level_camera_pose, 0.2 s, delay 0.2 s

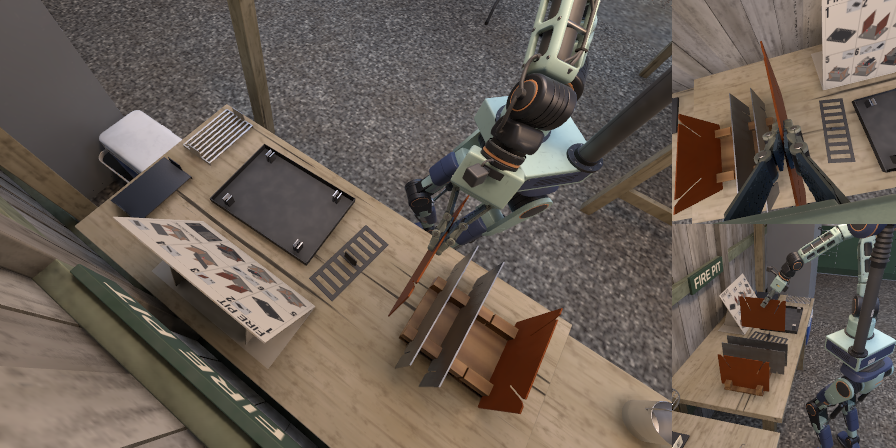R 231 575 246, -31 84 -44, -82 0 57, 2. Base. Camera 906, 5 90 44, 100 -6 0
R558644311469584456418500557002 B500500500

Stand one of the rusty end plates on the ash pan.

R539646326469584455418500557000
